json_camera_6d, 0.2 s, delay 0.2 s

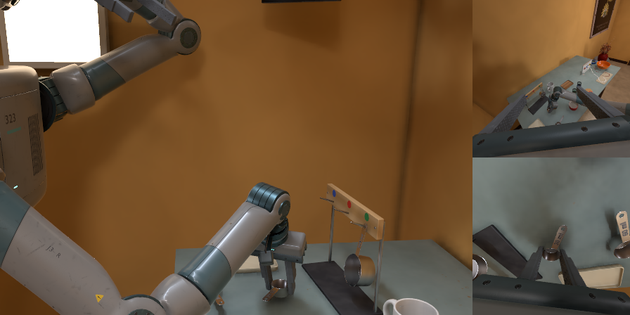R 102 295 1027, 15 79 59, -94 -8 35, 42. L -188 -308 970, 74 60 -31, -52 20 -83, 128. Camera 1371, 1 -97 -24
{"right": {"position": [0.102, 0.295, 1.027], "rotation": [-0.321, 0.604, -0.729, -0.935, -0.080, 0.346], "gripper": 0.042}, "left": {"position": [-0.188, -0.308, 0.970], "rotation": [0.434, -0.774, -0.461, -0.520, 0.203, -0.830], "gripper": 0.128}}

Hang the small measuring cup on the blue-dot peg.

{"right": {"position": [0.103, 0.259, 1.017], "rotation": [-0.053, 0.506, -0.861, -0.982, 0.130, 0.136], "gripper": 0.028}, "left": {"position": [-0.188, -0.308, 0.970], "rotation": [0.433, -0.774, -0.462, -0.520, 0.204, -0.829], "gripper": 0.128}}
